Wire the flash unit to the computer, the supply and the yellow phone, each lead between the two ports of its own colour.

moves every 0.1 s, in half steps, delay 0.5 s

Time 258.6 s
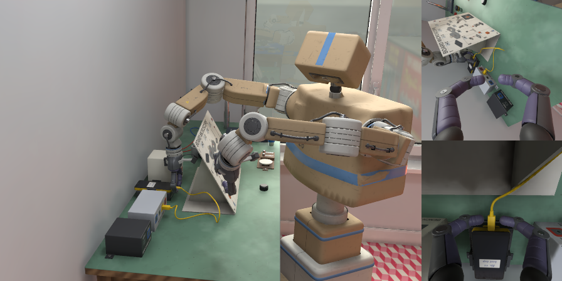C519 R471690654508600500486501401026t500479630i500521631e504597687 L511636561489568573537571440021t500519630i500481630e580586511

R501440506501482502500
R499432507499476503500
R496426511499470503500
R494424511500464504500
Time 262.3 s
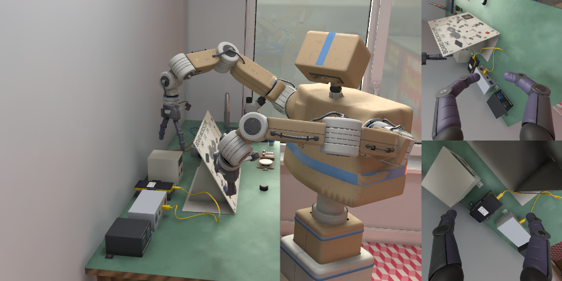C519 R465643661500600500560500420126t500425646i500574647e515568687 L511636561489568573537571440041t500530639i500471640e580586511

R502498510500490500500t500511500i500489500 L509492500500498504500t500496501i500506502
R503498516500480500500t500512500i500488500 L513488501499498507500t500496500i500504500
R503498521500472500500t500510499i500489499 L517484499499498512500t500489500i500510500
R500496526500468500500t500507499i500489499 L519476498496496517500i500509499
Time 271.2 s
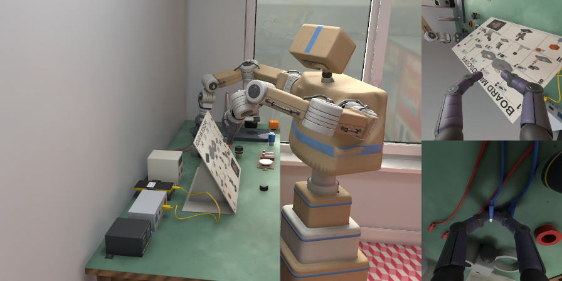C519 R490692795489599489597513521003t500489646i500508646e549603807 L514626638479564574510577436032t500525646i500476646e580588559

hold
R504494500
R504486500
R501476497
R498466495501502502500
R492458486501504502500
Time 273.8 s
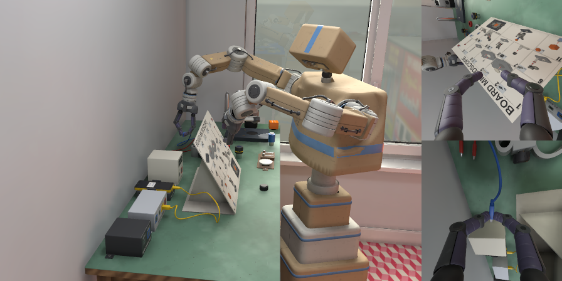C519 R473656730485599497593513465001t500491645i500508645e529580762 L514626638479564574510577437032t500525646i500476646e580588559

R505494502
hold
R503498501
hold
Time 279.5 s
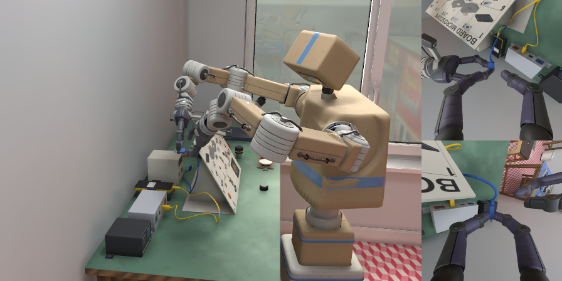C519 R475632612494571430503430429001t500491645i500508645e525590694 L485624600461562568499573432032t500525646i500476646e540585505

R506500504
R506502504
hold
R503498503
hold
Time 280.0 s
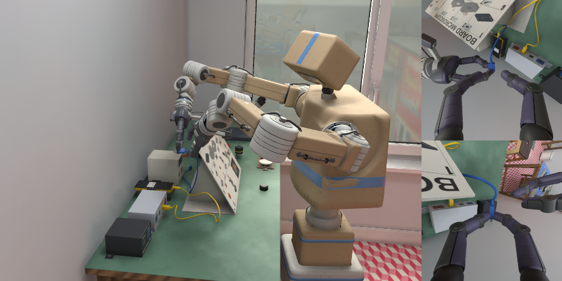C519 R475632612494571429503429429001t500491645i500508645e525590695 L485625601461562568499573432032t500525646i500476646e540586506

hold
L501500506497498499500
L499502512496494495500
L495508519495492493500
L492514526494490492500t500499500i500501500
L489520531494490492500
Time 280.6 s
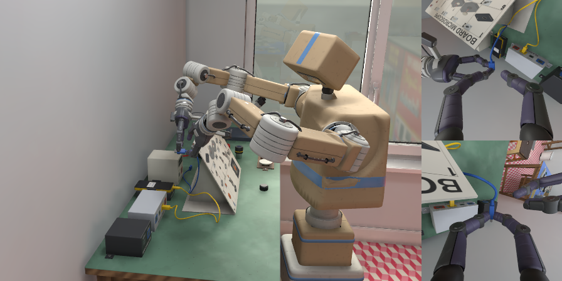C519 R476633613494571429503429429001t500491645i500508645e525591695 L485625601461562568499573432032t500525646i500476646e540586506

L488522532494492492500i500500501
L490520526498496495500t500495499i500507499
L492516521t500499500i500500501
L495512513t500495499i500507498
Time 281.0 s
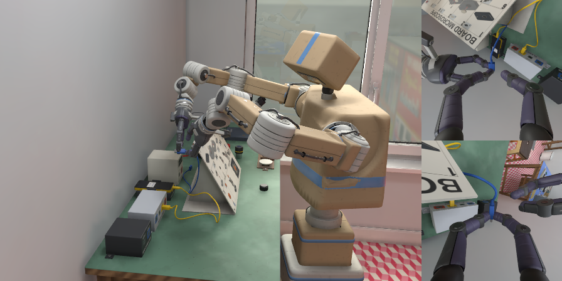C519 R476633613494571429503429429001t500491645i500508645e525591695 L484626603460565565503572430032t500525646i500476646e538584509

L497506508t500501500i500498500
L500502504
Li500497501
hold
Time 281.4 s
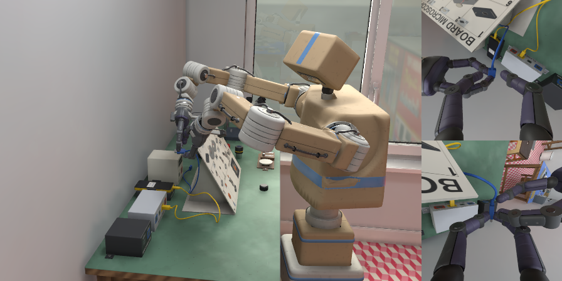C519 R475633613494571429503429429001t500491645i500508645e525591695 L481631609461569561511569428030t500524646i500477647e534584517

hold
Lt500496500i500505500
hold
Li500505500
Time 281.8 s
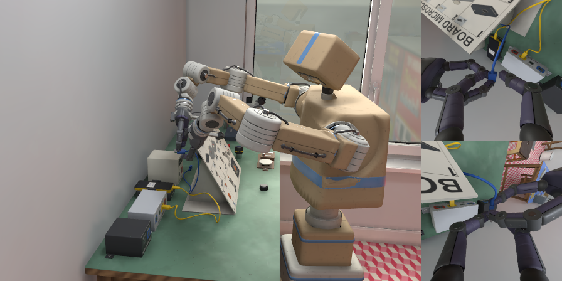C519 R476633613494571429503429429001t500491645i500508645e525591695 L480633611461569561511569428026t500522645i500479646e532585519

Lt500496501i500505500
Li500505500
Lt500496500i500505500
Lt500494500i500505500
Lt500499500i500501500
Lt500486494i500520491
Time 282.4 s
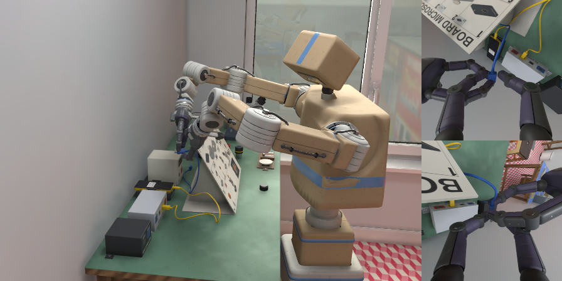C519 R475633613494571429503429429001t500491645i500508645e525591695 L480633611461569561511569428020t500519645i500482647e532585519

Lt500473485i500538476
Lt500464476i500548461
Li500547463
Li500547463
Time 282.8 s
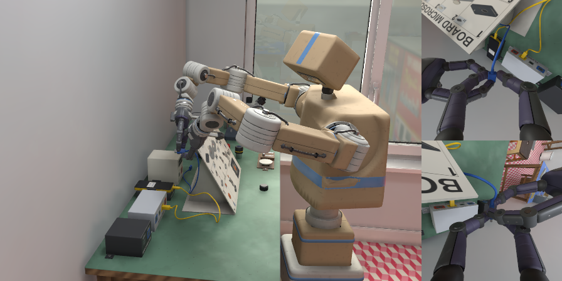C519 R475633613494571429503429429001t500491645i500508645e525591695 L480633611461569561511569428013t500516646i500486647e532585519

Lt500466478
hold
hold
Rt500517491i500473484
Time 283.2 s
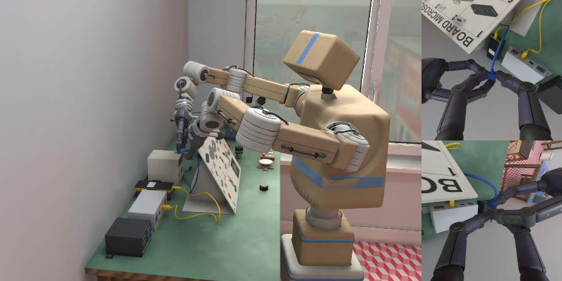C519 R476633613494570429503429429001t500491645i500508645e525591695 L480633611461569561511569428009t500514646i500488646e532585519

Rt500499500i500499500
Rt500498500i500502500
Rt500496500i500504500
Rt500493500i500508500
Rt500492500i500509500
Rt500495501i500508501
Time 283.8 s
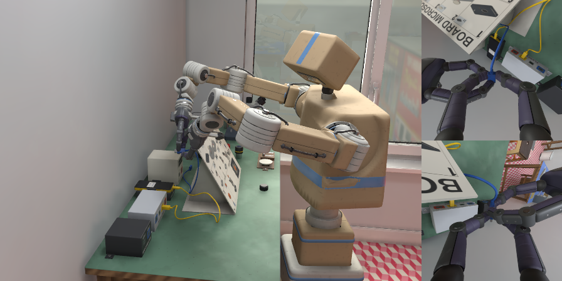C519 R476633613494570429503429429001t500490645i500508645e525591695 L480633611461569561511569428008t500513645i500488646e532585519

Ri500504501
Ri500501501
hold
hold
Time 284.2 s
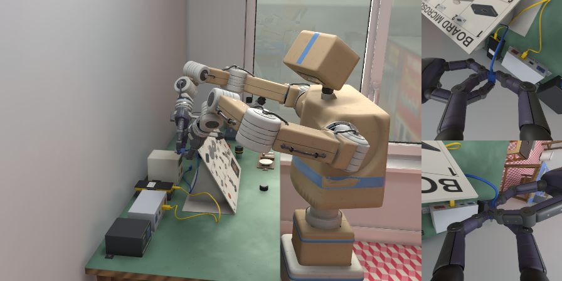C519 R475633613494571429503429429010t500486645i500513645e525591695 L480633611461569561511569428008t500513645i500488646e532585519

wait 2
R500498500t500499500i500501500
R498498501
R495494502
R490490507
R489482516
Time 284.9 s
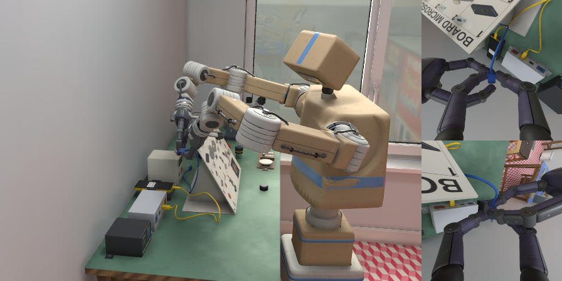C519 R476633613494571429503429429022t500481646i500519647e525591695 L480633611461569561511569428008t500513645i500488646e532585519

R491474524
R495468537502498499500 L501504497496500500500
R498466549504496500500 L499512492491502500500
R502468565509494500500 L494526487484506498500
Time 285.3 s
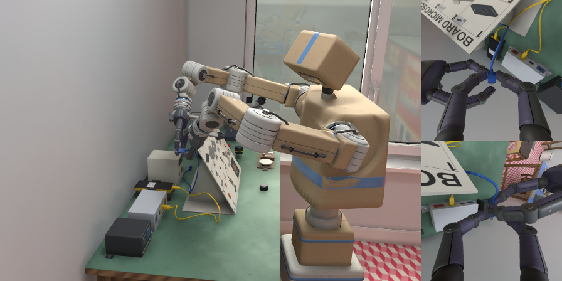C519 R474632613494571429503429429024t500480646i500520647e525590694 L480633611461569561511569428008t500513645i500488646e532585519

R509474579516492502500 L489540481476508500500
R512486591523486503500 L485556471467512499500t500467479i500548462e490488542
R512498597528482503500 L481568467461514500500
R514512605533480505500 L479582461453516503500
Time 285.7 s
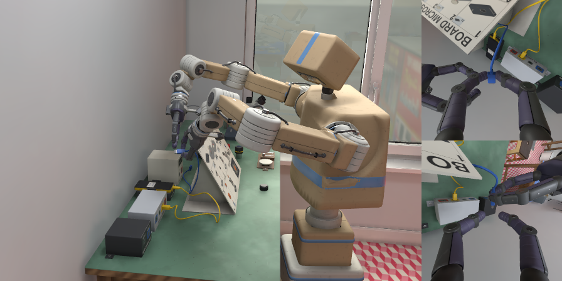C519 R471627619495571430503430429024t500480646i500520647e526586693 L480634610461570559511567427008t500513645i500488646e532585520

R515524614538476507500i500499500 L477590458450516505500
R517532619541474508500 L482592460451516504500
R516532617542474510500 L487588464457514506500
R515532609540476511500 L493584470466512506500
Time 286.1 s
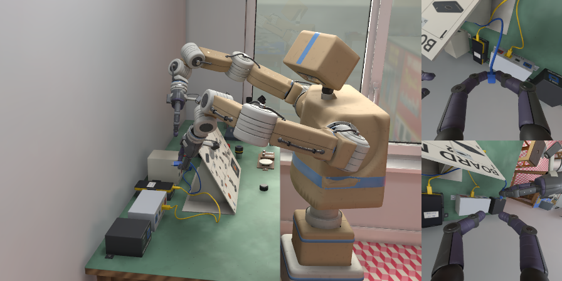C519 R472623636498579439510439421024t500480646i500520647e529577692 L477644605466581547505552415008t500513645i500488646e531584524

R515528594533480512500 L498574477474510505500
R514524577528482509500 L505564482482506504500e492528527
R512518562523486507500e501502513 L509552490491502504500
R509512540516490506500e495508509 L511536495496500502500
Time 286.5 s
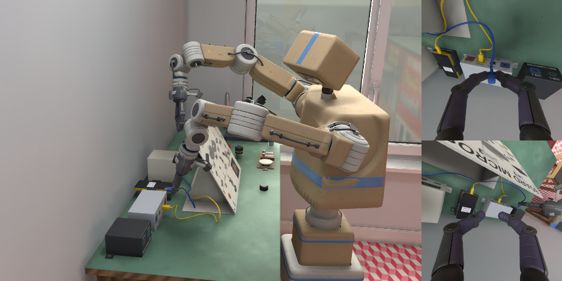C519 R474629661502592461527462412023t500480646i500520647e533570692 L472664596468592521493520402008t500513645i500488646e527585537

R507508525511494504500e495508504 L510528498
L508516499
R505500502503500501500 L507510497
hold
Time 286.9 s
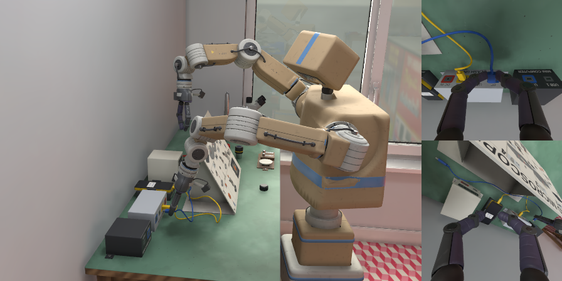C519 R476635680499598482542485411023t500480646i500519647e537566697 L471680591466594507487503401008t500513645i500488646e525591545

hold
hold
L502498499
hold
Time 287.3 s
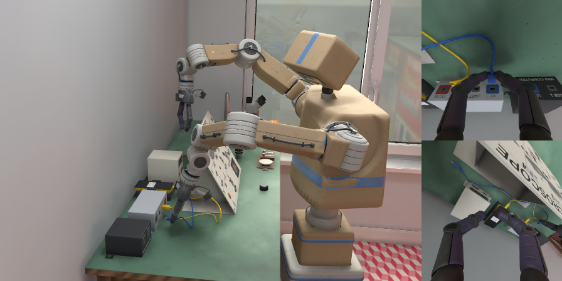C519 R476636685497599488546491412023t500480646i500519647e537566699 L473685591466594506487502401008t500513645i500488646e524595546

R503496497
hold
hold
hold
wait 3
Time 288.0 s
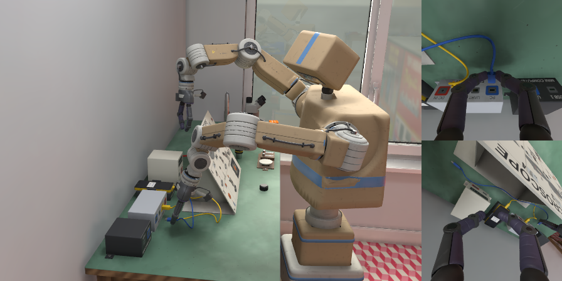C519 R476636685496599488546491412023t500480646i500519647e537566699 L473686591466594506487502401008t500513645i500488646e524595546

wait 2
L502496499
L500496500
L498496501
L496498500
L493498499
L491498500
L492496501
L492496501
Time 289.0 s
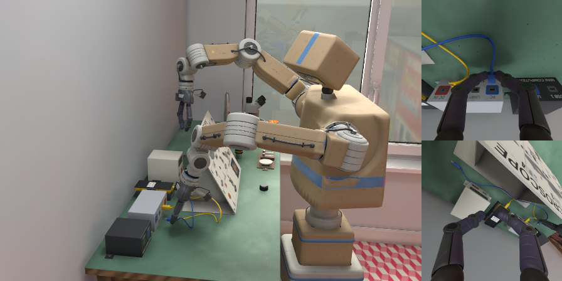C519 R476636685496599489546491412023t500480646i500519647e537566699 L472686591466594507487502401008t500513645i500488646e524595546

L493496499
L491498500
L492498501500502500500
L492496501
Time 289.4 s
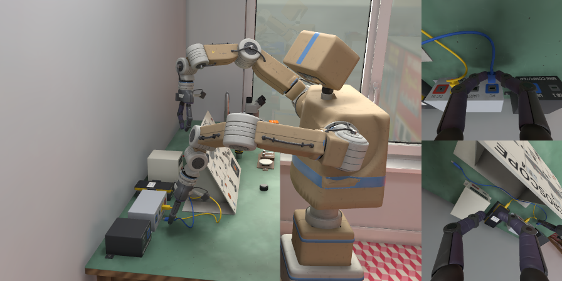C519 R476636685496599489546491412023t500480646i500519647e537566699 L470686591466594507487502401008t500513645i500488646e524596547

L493496499i500548461
L493498499
L493498499
L494498501
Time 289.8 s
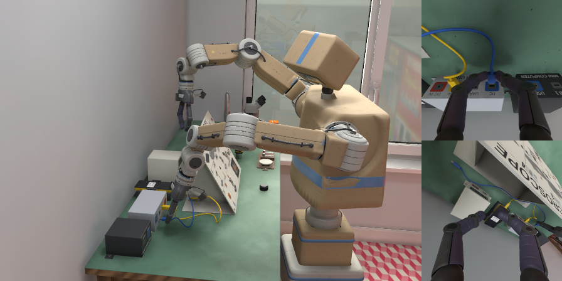C519 R476636685496599489546491412023t500480646i500519647e537566699 L468686591466594507487502401008t500513645i500488646e524596548

L496496500
L493496499
L491496500
R504500498 L489496500
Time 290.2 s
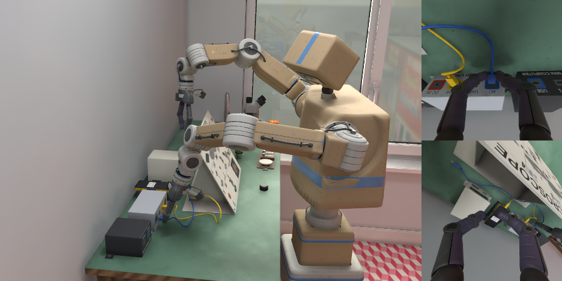C519 R476636685496599489546491412023t500480646i500519647e537566699 L466686592466594507486502401008t500513645i500488646e524597550

L487496501
L486496502
L486496502
L485494500
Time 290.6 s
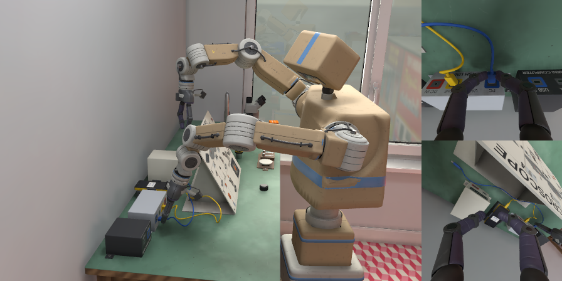C519 R476636685496599489546492412023t500480646i500519647e537566699 L465686592467594507486502401008t500513645i500488646e524598551

L485494500t500466478i500547463
hold
hold
hold
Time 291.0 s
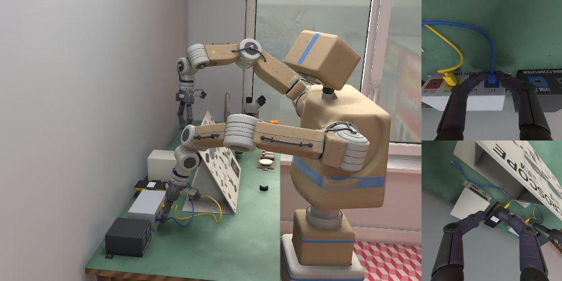C519 R476636684496599489546492412023t500480646i500519647e537566699 L464686592467594506486502401008t500513645i500488646e524598553

hold
L496494500
L500494500
L502494499
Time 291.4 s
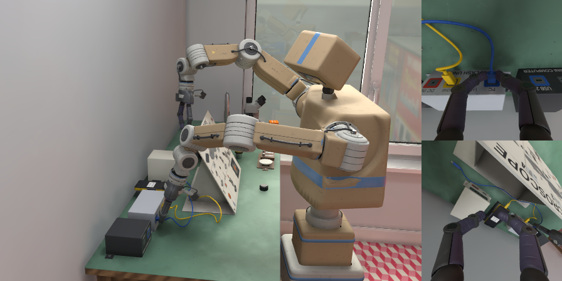C519 R476636685496599489546491412023t500480646i500519647e537566699 L463686592467594507486502401008t500513645i500488646e524599554

L504494498
hold
L504494498
L505494498
hold
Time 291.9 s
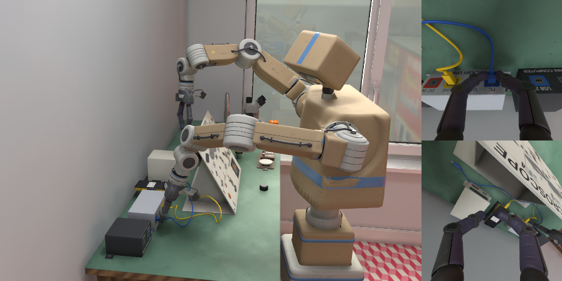C519 R476636685496599489546491412023t500480646i500519647e537566699 L463686592467594507486502401008t500513645i500488646e524599553

L505496498
L504496498
hold
hold
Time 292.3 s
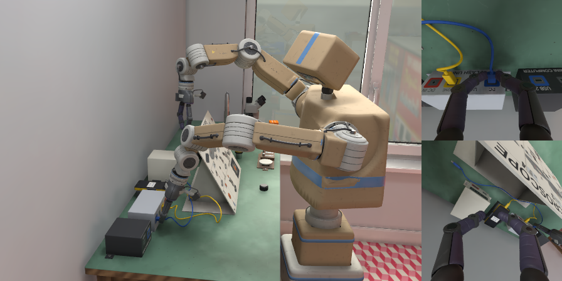C519 R476636685496599489546491412023t500480646i500519647e537566699 L463686592466594507486502401008t500513645i500488646e524598552

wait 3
Lt500480490i500530483
Lt500498499i500504499
Lt500502500i500498500
Lt500504500i500497500
Lt500506500i500494500
Lt500506500i500494500
Lt500504501
Li500498500
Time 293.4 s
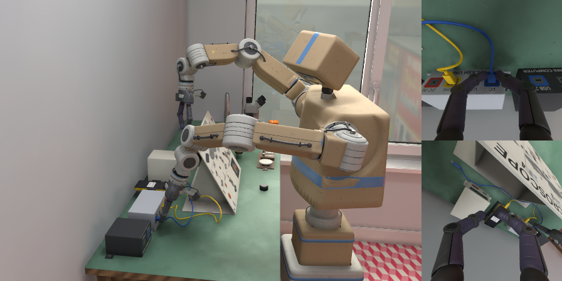C519 R476636685496599488546491412023t500480646i500519647e537566699 L463686592466594507486502401011t500514645i500486647e524598552

L504494498
L504488498
L504480498
L504468498
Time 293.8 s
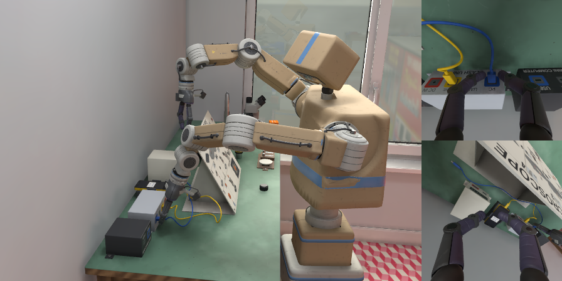C519 R476636685496599488546491412023t500480646i500519647e537566699 L464686592466594507486502401023t500520645i500481647e524598552

L505456498
L511442500506498499500
L519430498513498499500t500501500i500499500
L530420500522498499500
